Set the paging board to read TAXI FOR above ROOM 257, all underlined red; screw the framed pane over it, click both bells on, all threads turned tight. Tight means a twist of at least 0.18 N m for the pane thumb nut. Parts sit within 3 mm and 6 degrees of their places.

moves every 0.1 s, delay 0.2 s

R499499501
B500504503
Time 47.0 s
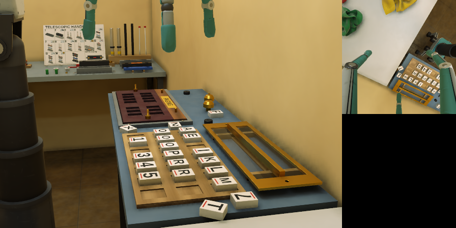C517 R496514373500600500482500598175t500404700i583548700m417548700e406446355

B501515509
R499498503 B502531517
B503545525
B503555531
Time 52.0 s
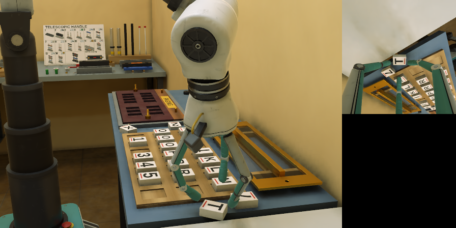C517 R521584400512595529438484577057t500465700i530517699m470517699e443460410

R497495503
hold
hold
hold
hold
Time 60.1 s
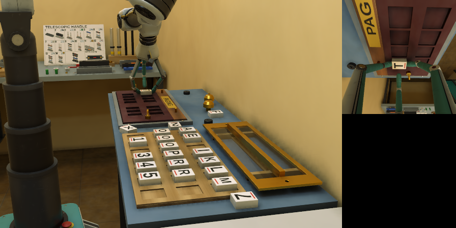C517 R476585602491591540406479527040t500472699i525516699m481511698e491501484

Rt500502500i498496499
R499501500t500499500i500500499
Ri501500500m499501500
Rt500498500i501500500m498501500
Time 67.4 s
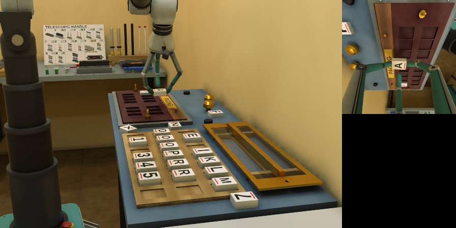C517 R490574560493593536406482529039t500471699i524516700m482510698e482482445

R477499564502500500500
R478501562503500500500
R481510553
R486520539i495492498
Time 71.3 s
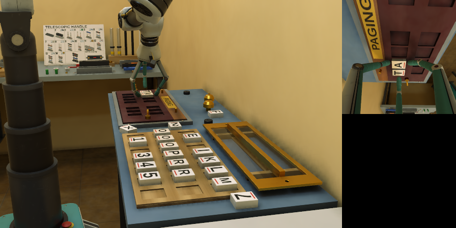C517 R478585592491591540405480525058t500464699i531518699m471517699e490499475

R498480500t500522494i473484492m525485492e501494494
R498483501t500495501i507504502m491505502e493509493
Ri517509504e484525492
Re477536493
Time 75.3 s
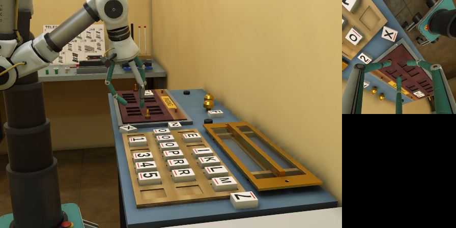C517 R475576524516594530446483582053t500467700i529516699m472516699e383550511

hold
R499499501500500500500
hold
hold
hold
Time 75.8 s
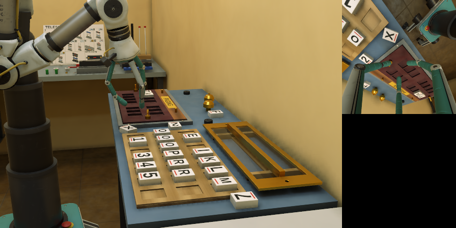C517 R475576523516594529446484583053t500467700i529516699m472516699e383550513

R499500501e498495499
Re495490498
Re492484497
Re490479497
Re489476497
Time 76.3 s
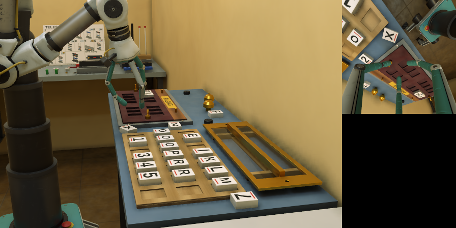C517 R475576523516594529446483583053t500467700i529516699m472516699e383548513

Re488474497
Re489473496
Re491475496
R499499500e492478497
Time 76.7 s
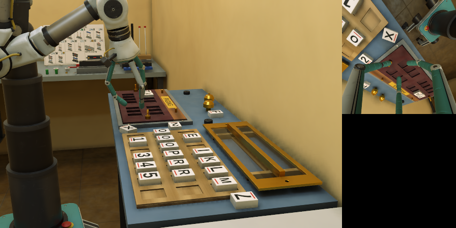C517 R475576524515594529446483583053t500467700i529516699m472516699e379541512

Re495482498
hold
hold
hold
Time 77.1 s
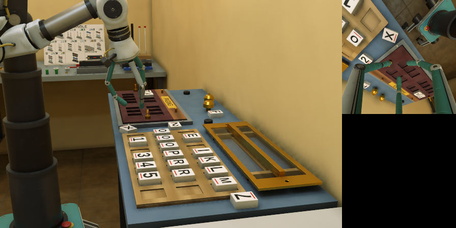C517 R475576523516594529446483583053t500467700i529516699m472516699e376533511

hold
R499498493500503500500e498499487
R498498484499505500500e495499475
R497498470499509500500e491499460
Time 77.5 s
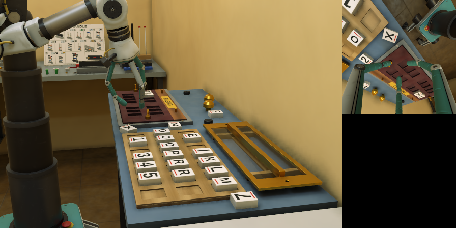C517 R475576523516594529446483583053t500467700i529516699m472516699e376532511

R496500462499512500500e490498463
R496507460499513501500
R497514465499512501500
R497519477
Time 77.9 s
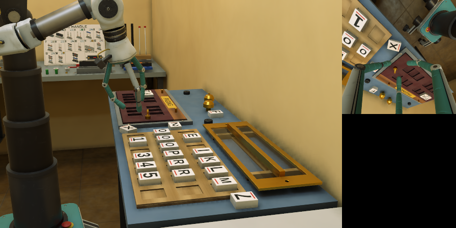C517 R474576513518595526456484588053t500467700i529516699m472516699e374532501

R498519489
R499513496
hold
R500501501
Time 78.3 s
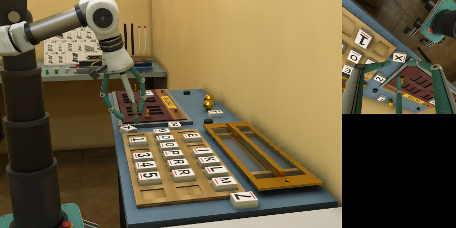C517 R474583505519595524463484592053t500467700i529516699m472516699e371531497

hold
hold
R499499501
R499500501
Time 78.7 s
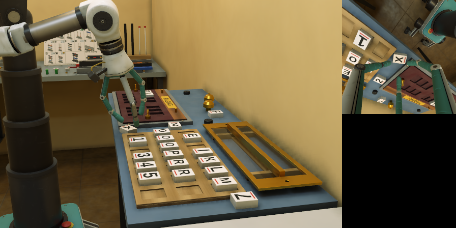C517 R474584505520595524463485592053t500467700i529516699m472516699e370530497

R497505500
R496511500
R496514500e494497502
R497512500t500503500i498499500m502499500e496498503
R498508500t500505500i496498500m504498500
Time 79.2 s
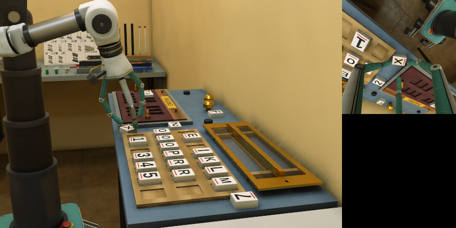C517 R473586505519595524463484592053t500467700i529516699m472516699e369530497

Rt500505500
Rt500501500i501500500m504498500
Rt500499500i501500500m504498500
Rm504497500
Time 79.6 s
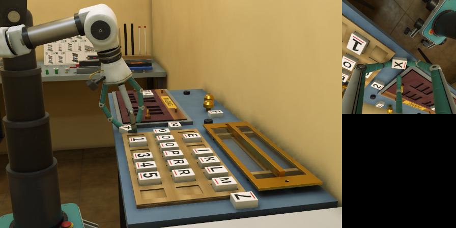C517 R473589505520595524463485592047t500470700i526516699m475515699e368529498

Rt500505499i494496499m504498499
R500499501t500508498i492495498m505497498
Ri492495498
Rt500506499i493493498m503498499
R500497501
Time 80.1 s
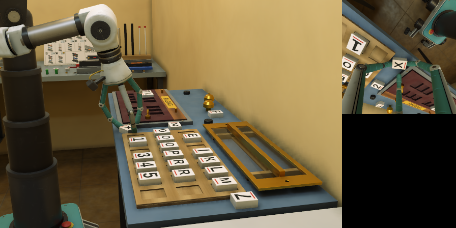C517 R473589505520595524463485592041t500472699i525517699m481511698e368529498

R500489501
R500478503i495492498
R501465512500497499500
R502459524500492499500e513506501
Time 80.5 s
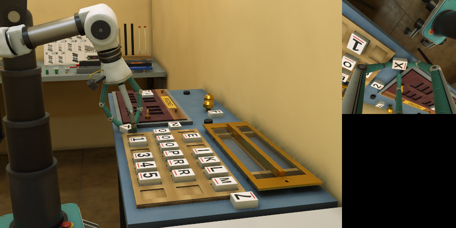C517 R473588505519595524463485592038t500472699i525517699m484509697e368529498

R504466540501485499500e519508501
R506478554502479499500e524509500
R507490563502475499500e526509499
R508496566502473499500e529509501
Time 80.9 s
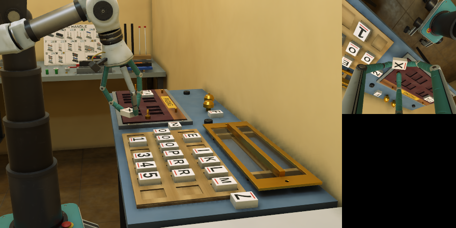C517 R473576511519595525456485589038t500472699i525517699m484509697e372531498

R508499567502473499500e532509504
R508499567503474499500e534508506
R508499568503474499500e537508509
R508499567503474499500e539507511
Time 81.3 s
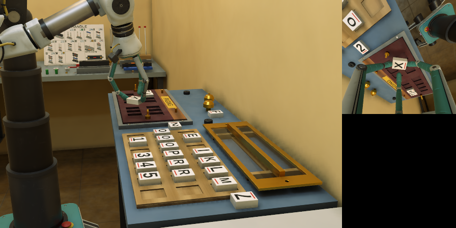C517 R475574533511594532432484572038t500472699i525517699m484509697e381534499

R508499568503474499500e542506515
R508499568503474500500e544504518
R508499568503474500500e545502521
R508501566503475500500e544499522
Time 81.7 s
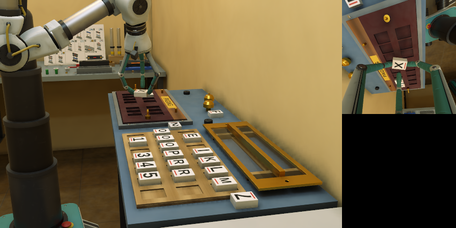C517 R477574556502593536414483548038t500472699i525517699m484509697e394536503

R506510555503479500500e535498517
R504520541503484500500e524498510
R502524524502491500500
R500522511
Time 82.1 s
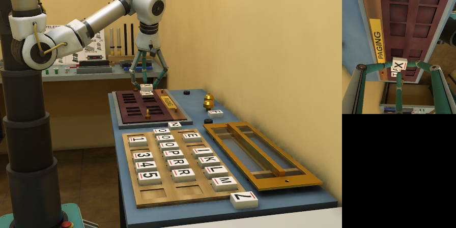C517 R479575578490592538404482520038t500472699i525517699m484509697e409536511

R499514503
Ri495491498
hold
hold
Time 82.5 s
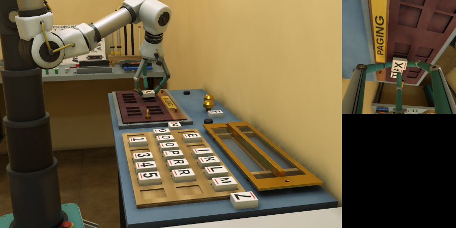C517 R480583584487591538403481512038t500472699i525517699m484509697e412536511

hold
R500500500500503499500
R501501499500506500500
hold
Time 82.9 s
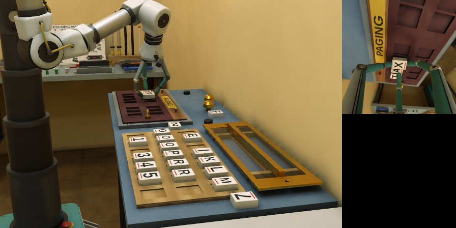C517 R480583584487591539403481512038t500472699i526516699m484509697e412536511

hold
R499501500
R499503499
R499504499
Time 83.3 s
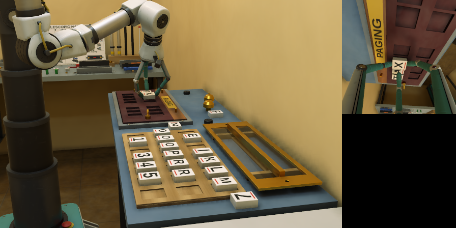C517 R480584584489591539403481517038t500472699i526516699m484509697e410536511

R499503499
R499502500
hold
hold
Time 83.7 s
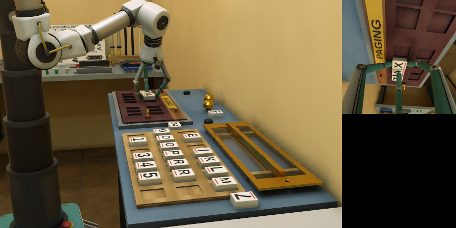C517 R480585583489591539403481517038t500472699i525516699m484509697e410536511

hold
R499496500
R499493500
R499493500
hold
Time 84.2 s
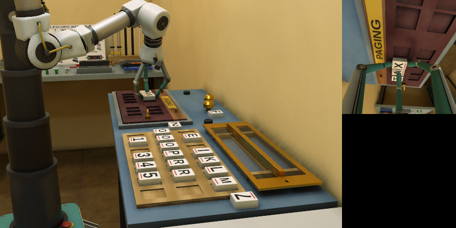C517 R480585583489591539403481517038t500472699i525516699m484509697e410536510

hold
hold
R498499502500501500500
hold
R498500502
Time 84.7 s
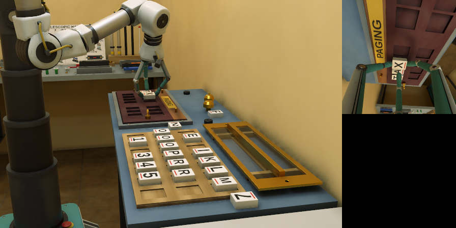C517 R480583583489591539403481517038t500472699i526516699m484509697e411536511

hold
R499502501
R499503500
R499503499
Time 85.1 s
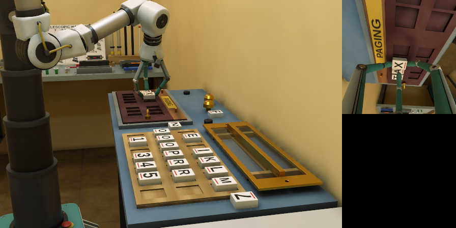C517 R480584584489591539404481518038t500472699i526516699m484509697e410536511

R499503499
hold
hold
hold
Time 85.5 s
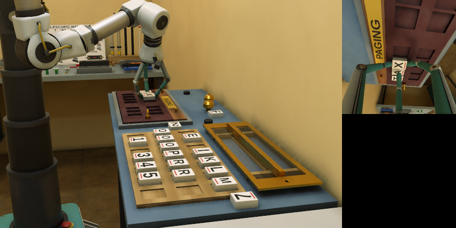C517 R480585583489591539404481518038t500472699i526516699m484509697e410536510

Ri494493499
hold
hold
Rt500503499i497496499
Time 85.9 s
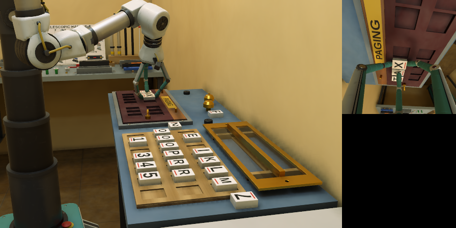C517 R480585583489591539404481518038t500472699i526516699m484509697e410536510

R499500501t500499500i500500499
Ri501500500m499501500
Rt500498500i502501500m498501500
Rt500498500m497502500
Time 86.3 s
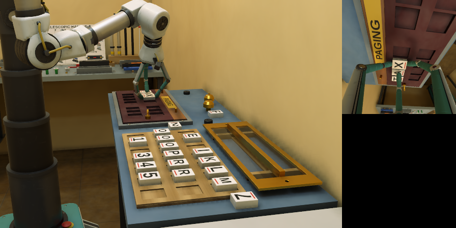C517 R480585583489591539404481518040t500471699i526517699m484509697e410536510

Rt500497500i503501500m497502500
Rt500494500i507503500m490506501
Rt500494500i508503500m490506501
Rt500494501i508503501m492504502
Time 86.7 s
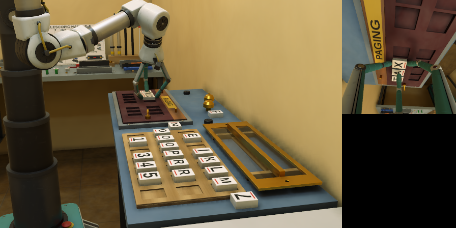C517 R480585583489591539404481518045t500469699i527517699m480512698e410536510

Ri507502501m496502501
Rt500499500i502499501
Rt500504499i496496500m505497499
R498494499t500511498i487491498m513492497e498500503
R499483499t500518496i479487495m521488494e499499505
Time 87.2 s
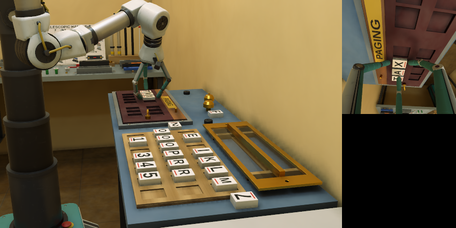C517 R480585584489591539403481518059t500464700i532520699m470517699e410536510

R502475490500501499500t500496501i503502501m494504501e502500501
R507473473499501499500t500491502i510504502e505501492
R513479454t500490502i514503503e507502481
R516487441498501500500t500497501i504501501e508502473
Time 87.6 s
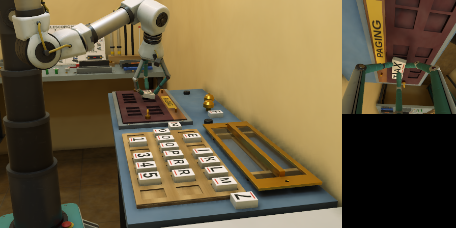C517 R480581583490591539404481518034t500473698i520515697m485509696e410536511

R518494435498502500500e512501458
R519498433i498500499e517498438
R519499432498502500500t500501499e522493421
R519499432e525485411
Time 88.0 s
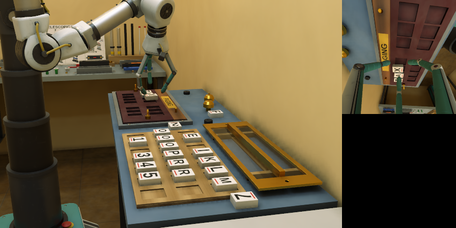C517 R486576565491592538404482520058t500464700i532518700m470517699e412537503

R519498432498501500500e524477408
R519498432498501500500e519473418
R518498433498502500500
R518498434
